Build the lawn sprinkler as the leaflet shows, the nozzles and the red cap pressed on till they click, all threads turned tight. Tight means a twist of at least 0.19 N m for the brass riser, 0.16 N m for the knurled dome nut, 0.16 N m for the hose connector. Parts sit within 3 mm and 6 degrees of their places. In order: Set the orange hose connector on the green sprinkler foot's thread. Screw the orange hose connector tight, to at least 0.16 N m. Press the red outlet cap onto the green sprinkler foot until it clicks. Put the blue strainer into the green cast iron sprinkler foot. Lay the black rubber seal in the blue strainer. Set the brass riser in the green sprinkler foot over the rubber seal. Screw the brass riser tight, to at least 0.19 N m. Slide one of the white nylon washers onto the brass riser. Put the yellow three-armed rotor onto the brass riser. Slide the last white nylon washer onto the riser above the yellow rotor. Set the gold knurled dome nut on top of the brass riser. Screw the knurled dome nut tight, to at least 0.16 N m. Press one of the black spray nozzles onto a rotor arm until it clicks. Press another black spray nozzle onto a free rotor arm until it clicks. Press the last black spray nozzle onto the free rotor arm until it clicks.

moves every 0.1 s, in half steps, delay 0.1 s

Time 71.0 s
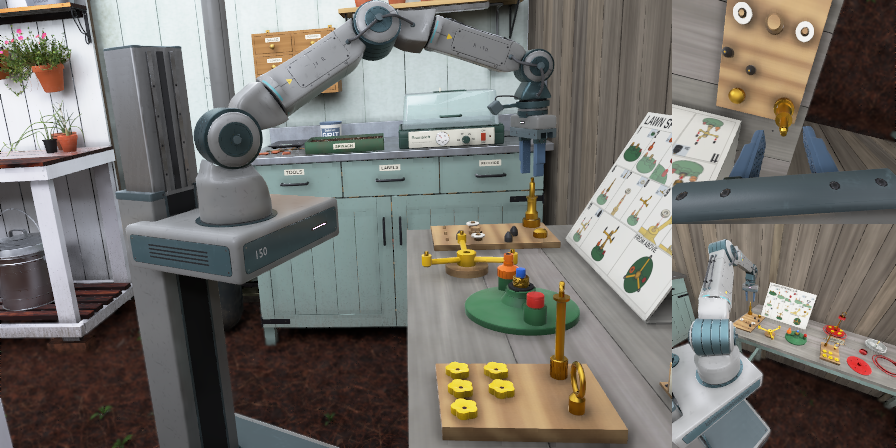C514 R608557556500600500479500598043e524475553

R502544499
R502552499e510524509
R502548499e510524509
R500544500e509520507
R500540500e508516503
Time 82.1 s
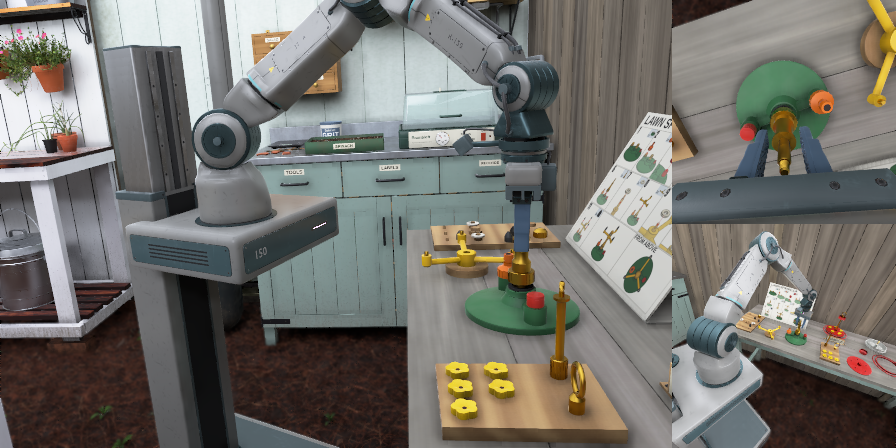C514 R567565449500600502510498600035e519461507

R500500500500376500500
R497500499500376500500
R500498500500374500500e480486469
R500498500499374498500
R500498500501376497500
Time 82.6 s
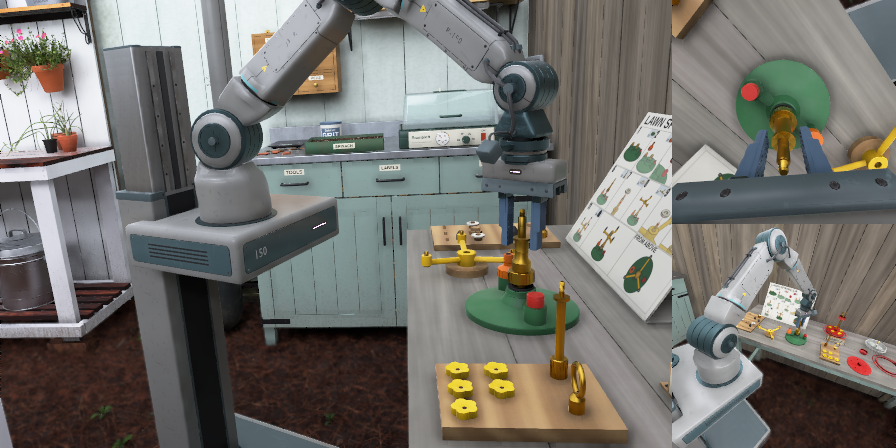C514 R567564449499600501415499553035e513457498

R500500500502376499500e479492467
R500500500500374500500
R501500502499376498500
R500500500499392498500
R499500498502418499483
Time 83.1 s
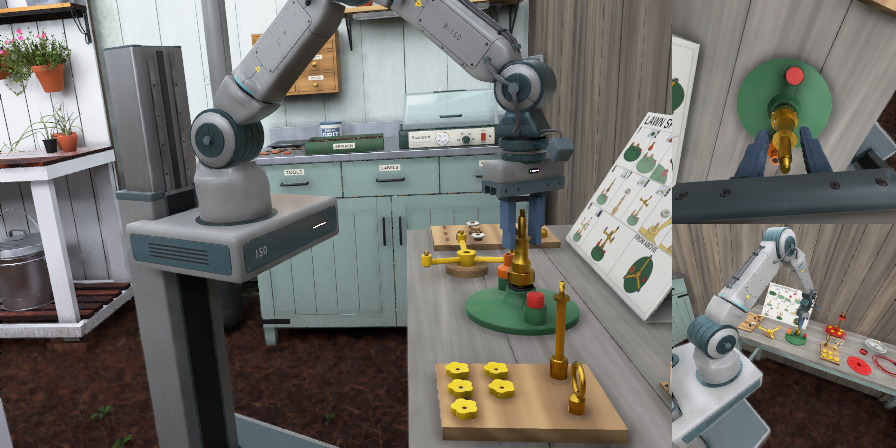C514 R567564449500600501412500452035e508455490

R500500500500478500500e490500482
R500500500500540500500
R498500501500588500500
R500500500501612502500
R500500500501622502500e522506536
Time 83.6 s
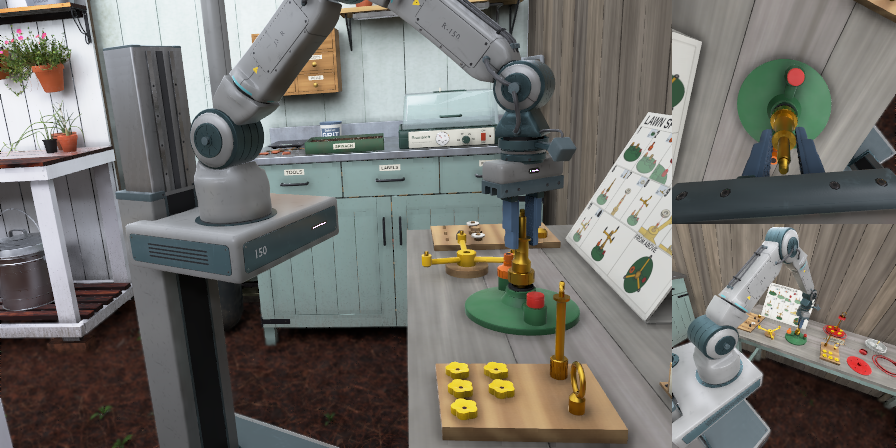C514 R567564449500600501401500485025e508455490

R500500500501624502500
R500500500499626503500
R500500500499626503490
R498500501499624503500e525512537
R498500501501624502500
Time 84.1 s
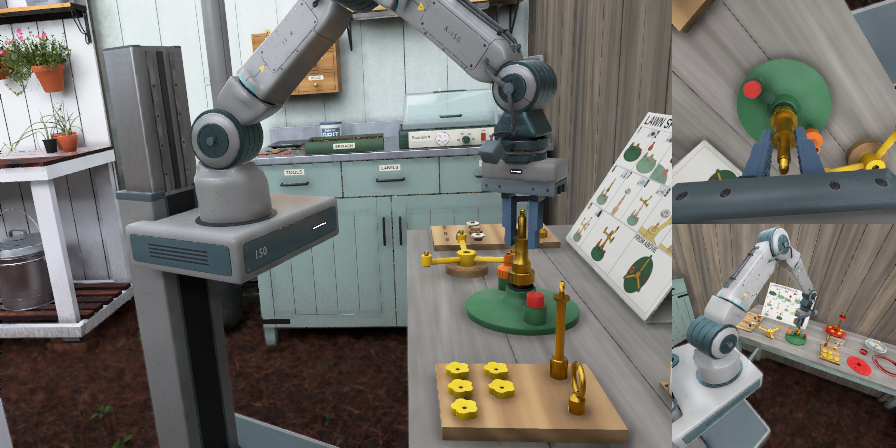C514 R567564449500600501442499582025e514457499

R498500501501624502500
R498500501501624502500e526518535
R498500501501624502500
R499500503501624502500
R499500503501624502500
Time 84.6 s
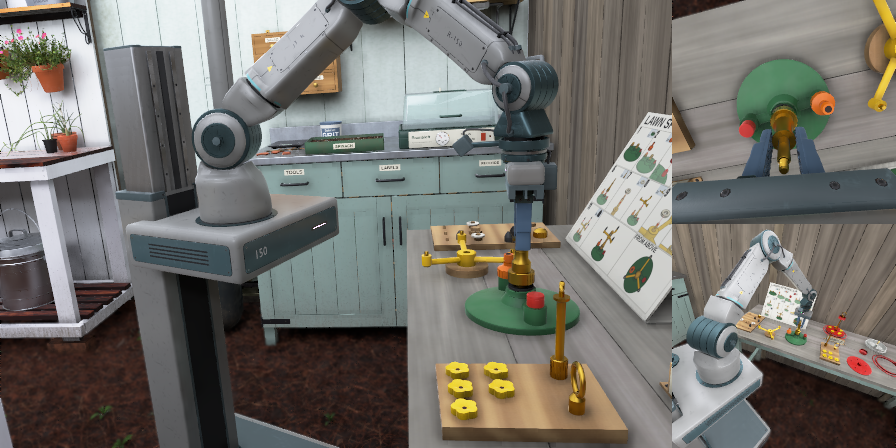C514 R567564449500600501546500589025e520461508

R499500503501626502500e525526533
R499500503501626502500
R499500503501624502500
R499500503501624502500e524528531
R499500503501624502500
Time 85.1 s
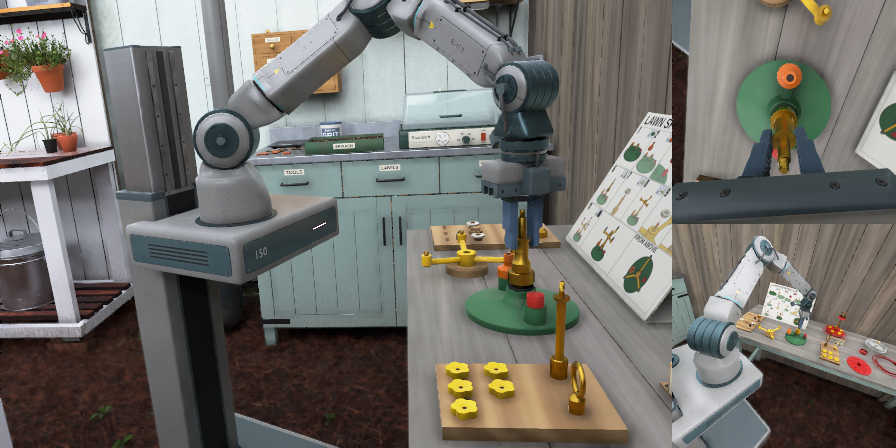C514 R567564449500600501600500499025e525468515

R499500503501624502500
R499500503499624503500e523534527
R499500503500624504500
R499500503502624504500
R501500502501624502500e519536520
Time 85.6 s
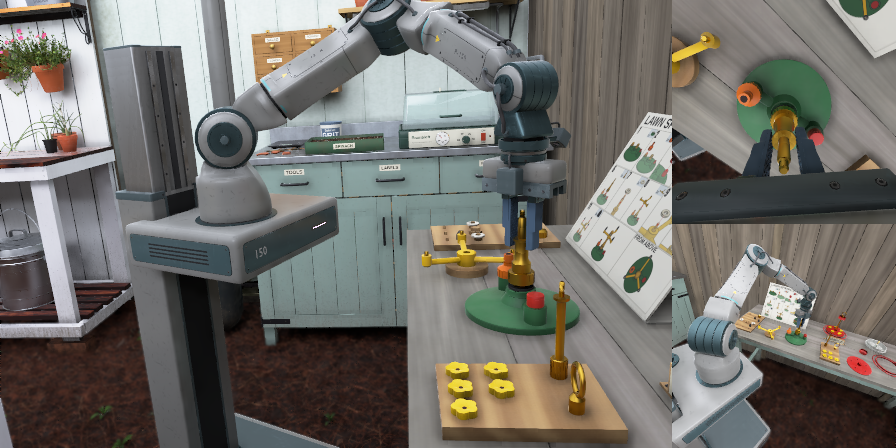C514 R567564449500600501546501411025e530475522

R501500502501626502500
R501500502501626502500
R501500502500622500500e513532516
R501500502500606500500
R501500502501586502500
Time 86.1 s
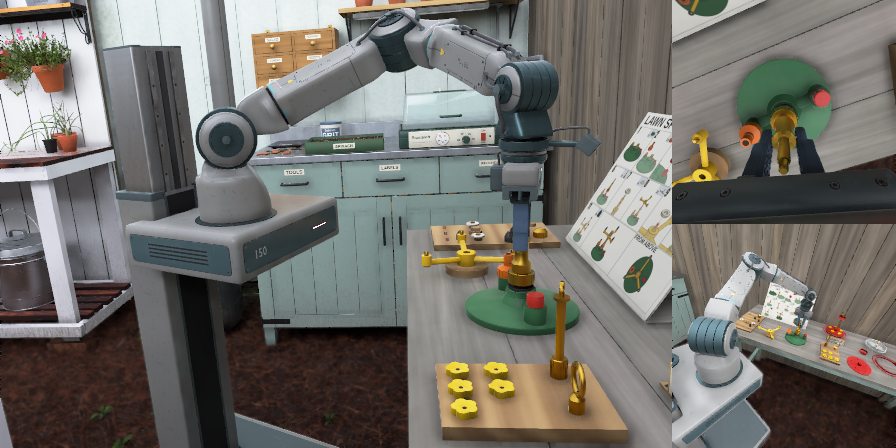C514 R567564449500600501445501416025e534484526

R500500500501552502500
hold
hold
hold
R500500500500470500510
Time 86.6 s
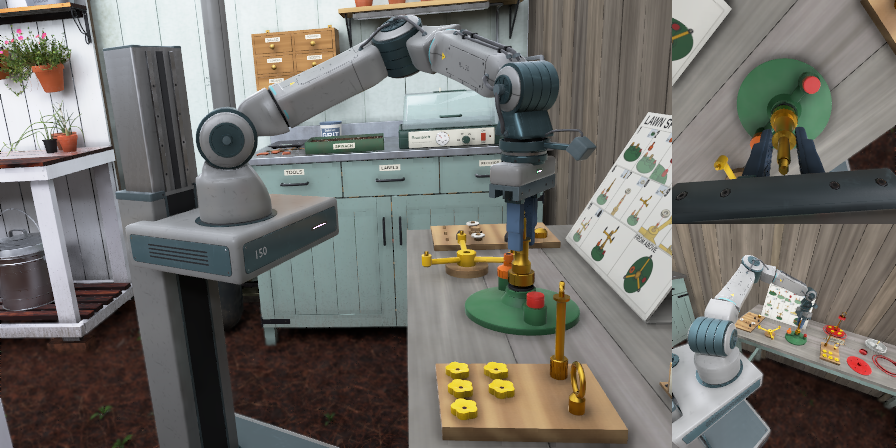C514 R567565449500600502427501431025e535485527

R500500500500438500500e495488498
R500500500500404500500
R500500500500386500500
R499498498501376497500e487470484
R497498499501374497500
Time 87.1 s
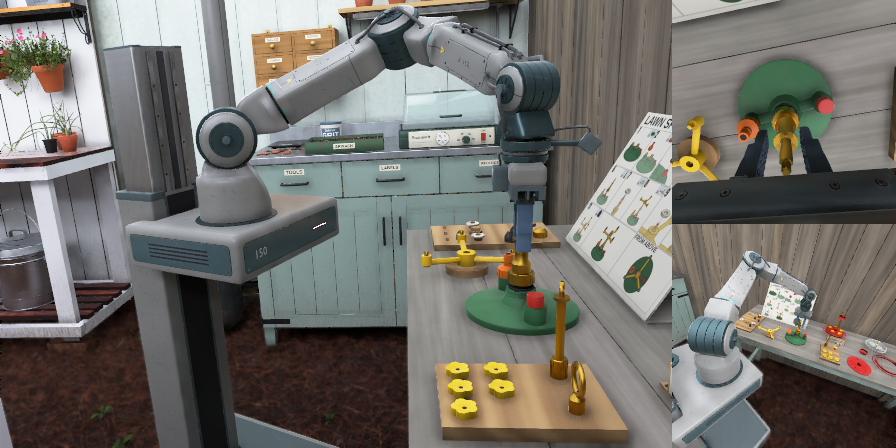C514 R568564449499600501500501400035e532479524

R498500501502374499500
R500500500500374500500
R499500498499376498500e482468477
R500500500501376497500
R500500500502374499500e483474475
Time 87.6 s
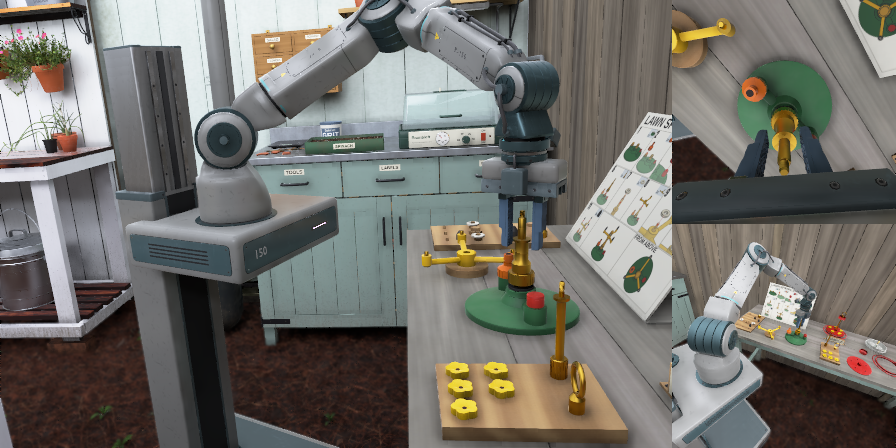C514 R567565449500600501589501455035e528471519

R500498500500374500500
R500500500500374500500
R500500500502374499500
R499500498502374499500e478476470
R500498500501376497500
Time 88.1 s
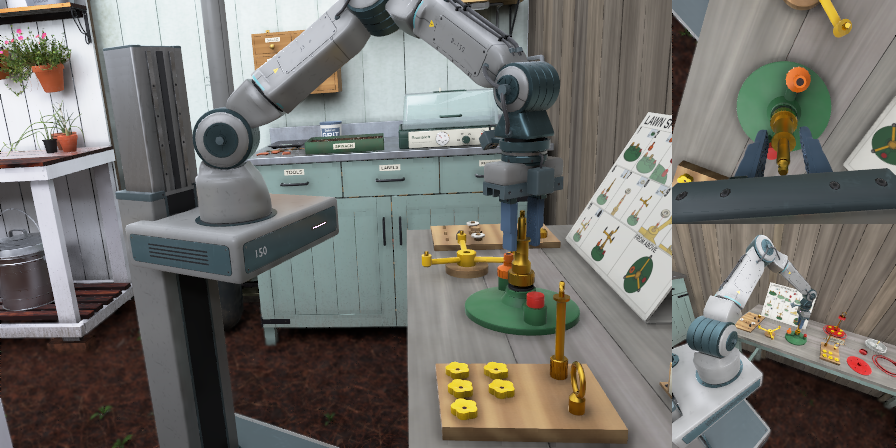C514 R567565449499600502580500560035e522464511

R501498502499376498500
R499498498499374498500e478480470
R499500498500374500500
R498502501500374500500
R500500500500374500500
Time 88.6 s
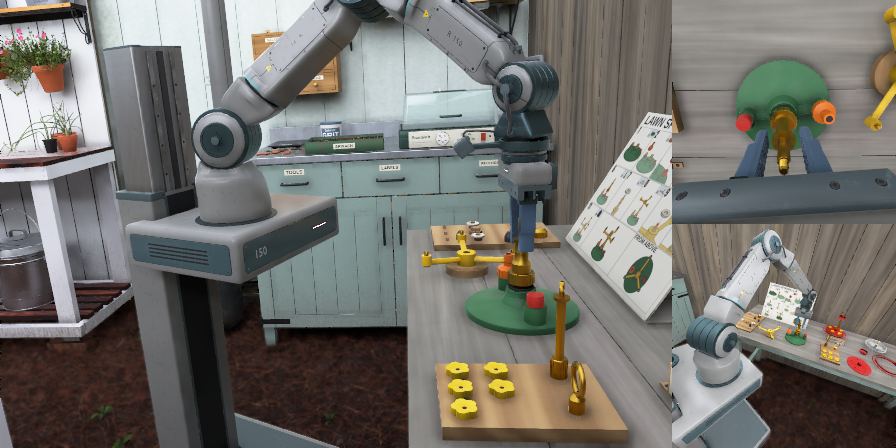C514 R567565449499600501483499598035e517459503

R500498500502376499500e478488468
R500498500502376499500
R500500500499374498500
R500500500499374498500
R500500500500376500500e480494469
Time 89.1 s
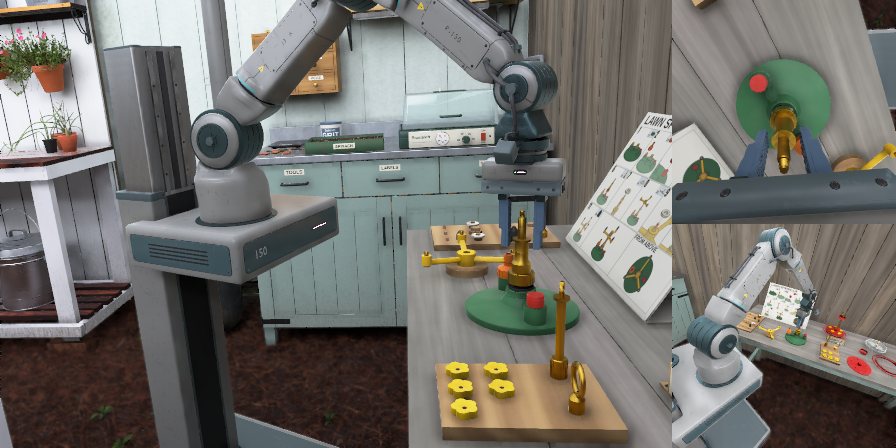C514 R567565449499600501404499529035e511456494

R500500500500376500500
R498500501502378499500
R498500501502392499500
R500500500502418499483
R500500500499476498500e491498484
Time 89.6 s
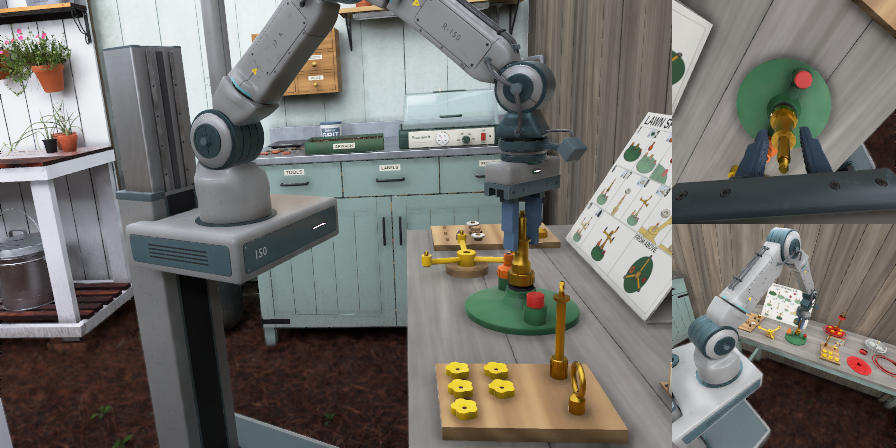C514 R567565449499600501422500437025e506456486

R500500500499538498500
R500500500500586500500
R500500500500610500500
R500500500500620500490
R500500500501622502500
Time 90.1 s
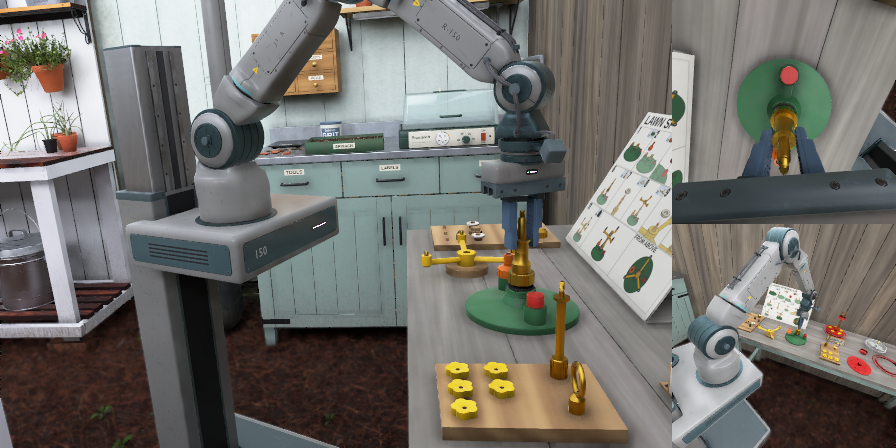C514 R567565449500600501400500501025e508455490

R500500500501622502500e525508537
R500500500501622502500
R498500501499622503500
R498500501501622502500
R498500501501622502500
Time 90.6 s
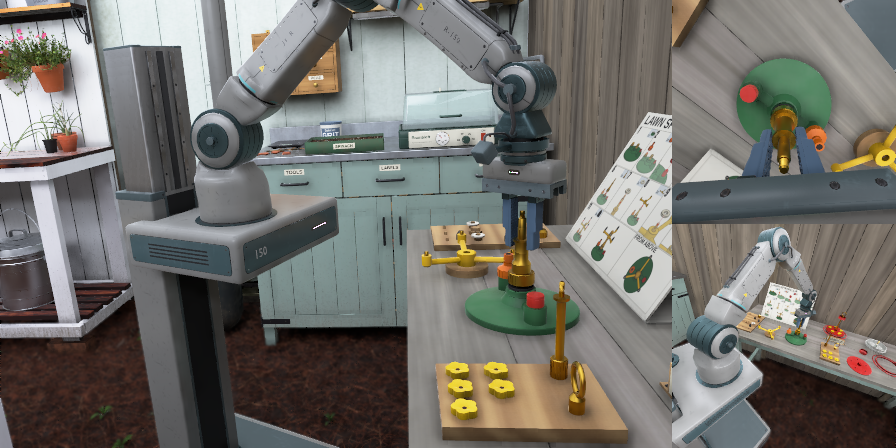C514 R567565449500600501453499588025e513457498

R498500501502622504500e527516536
R498500501502622504500
R498500501502622504500
R498500501501622502500
R499500503501622502500e523522534
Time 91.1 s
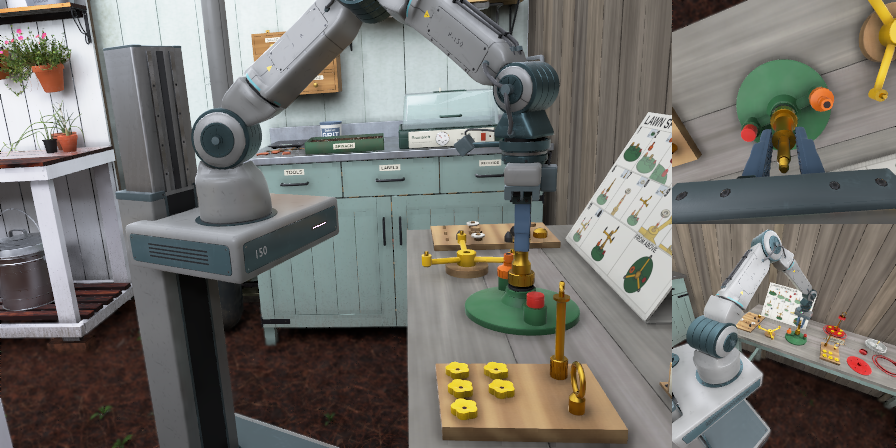C514 R567565449499600501555500583025e519461507

R499500503501622502500
R499500503501622502500
R499500503501622502500e522524532
R499500503501622502500
R499500503499622503500
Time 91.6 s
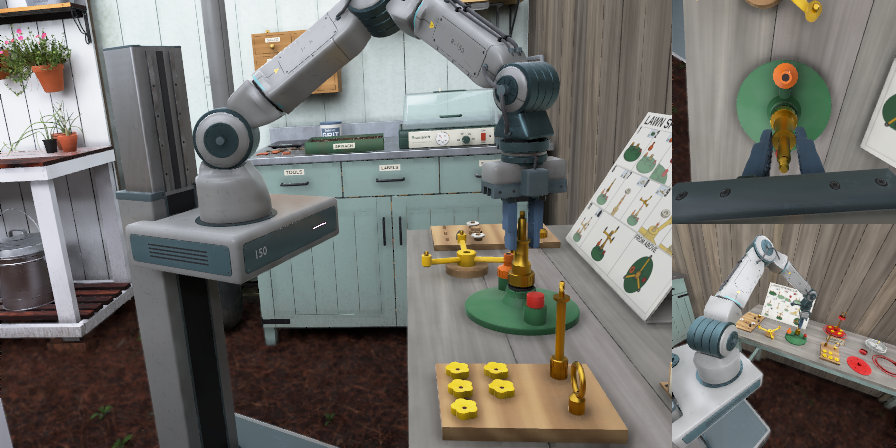C514 R567565449500600501600500491025e525467514

R499500503499622503500e522532532
R499500503499622503500
R499500503501622502500
R499500503501622502500e520534522
R501500502501622502500
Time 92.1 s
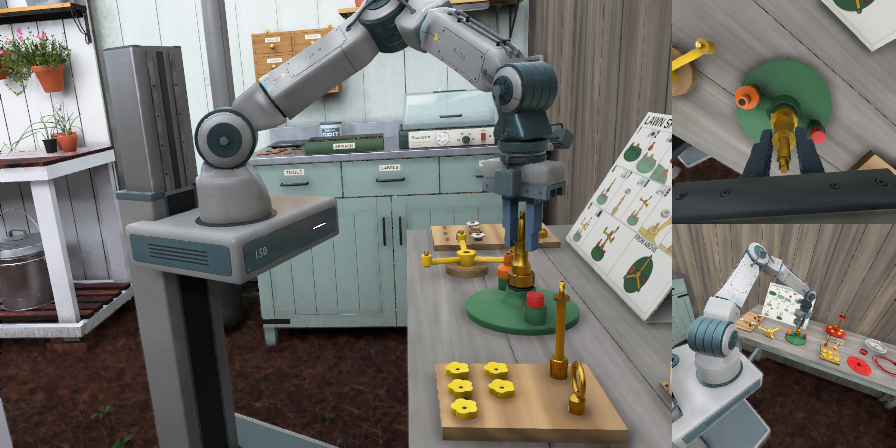C514 R567565449500600501539501408025e530474521

R501500502502622504500
R501500502501622502500e518534516
R501500502501622502500
R500500500501618502500
R500500500501604502500e514532512
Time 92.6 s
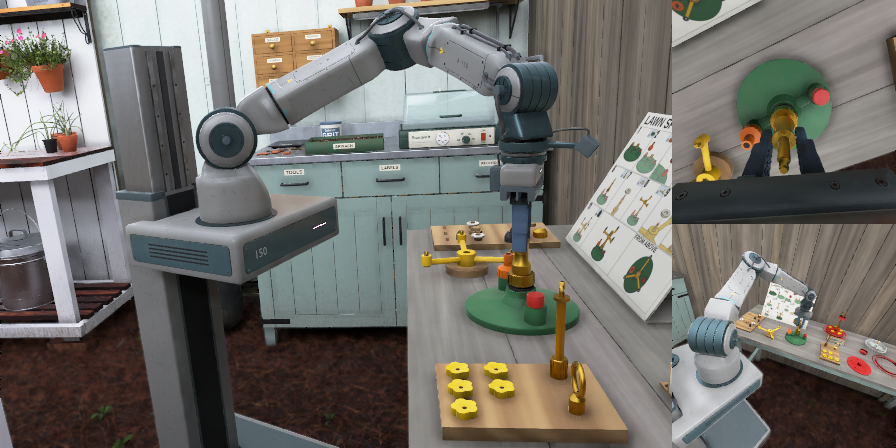C514 R567565449500600501439501421025e534482526

R500500500501584502500
R500500500500550500500
R500500500500520500500
hold
hold
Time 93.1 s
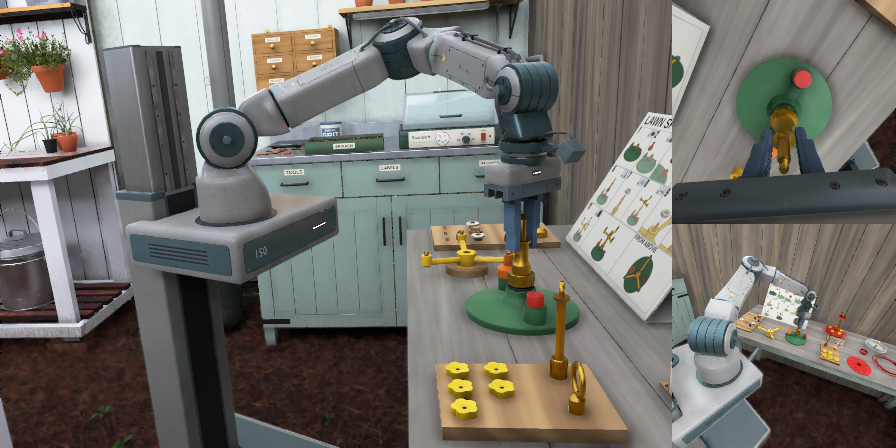C514 R567565449500600502413500451025e535486527

R500500500500472500510
R500500500500440500500
R500500500500408500500
R500498500500388500500e488474488
R499498498501380497500
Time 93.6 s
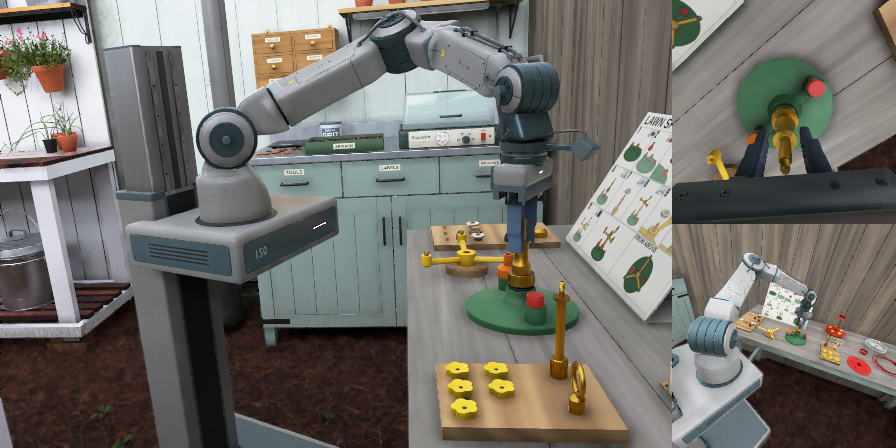C514 R567565449499600501453501412035e533481525

R500500500501378497500e487470484
R500500500501378497500
R500500500500376500500
R499498498500376500500e482472479
R500498500500376500500
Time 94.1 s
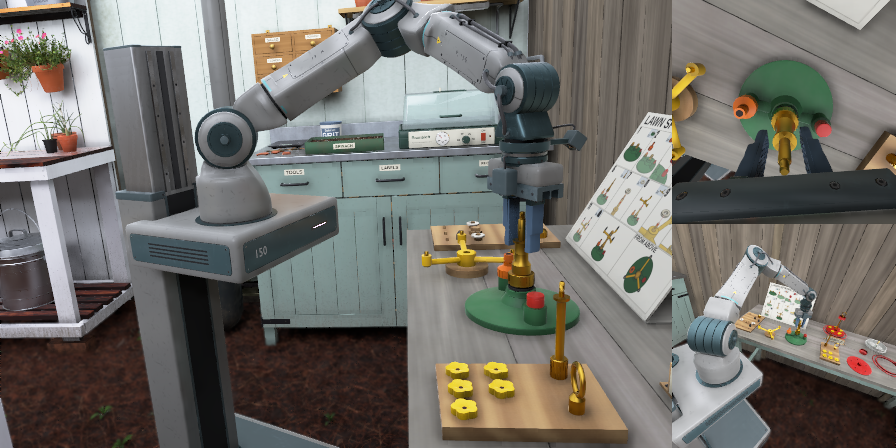C514 R567565449499600501556501417035e529473520

R500500500501378497500
R500500500501378497500e480470474
R497500499502378499500
R498500501500376500500
R500498500500376500500
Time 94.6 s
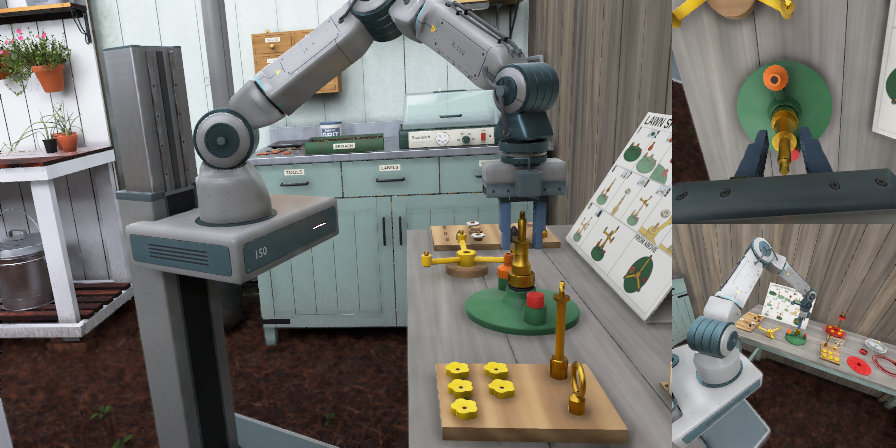C514 R567565449499600501599500511035e524466513

R500498500500378500500e480478474
R500500500502378499500
R500500500502378499500
R499500498501378497500e478482470
R500498500499378498500
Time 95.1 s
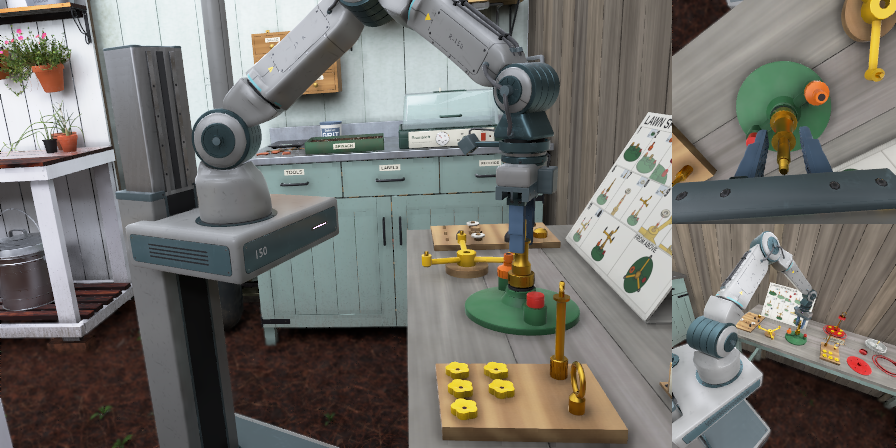C514 R567565449499600501537499593035e518461505

R501500502500376500500
R500500500500376500500
R499500498502378499500
R500500500501378497500e480488469
R500500500499378498500
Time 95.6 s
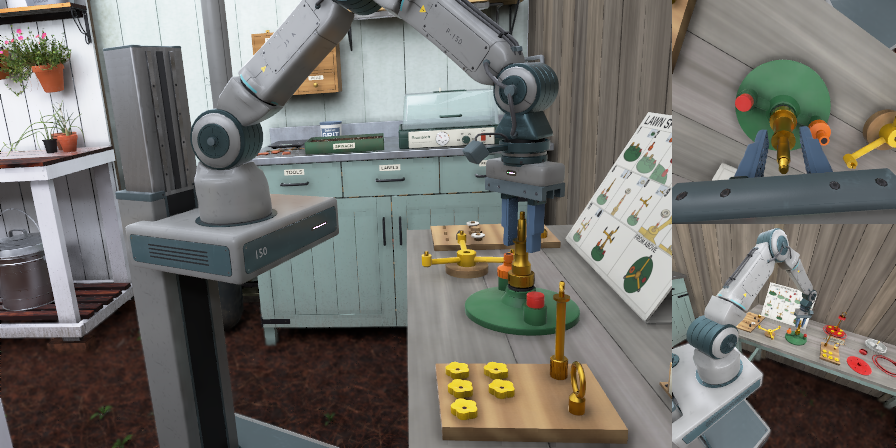C514 R567565449499600502435498576035e513457497

R501500502499378498500
R500500500500378500500
R499498498500378500500
R500500500500378500500e480498469
R500500500502380499500
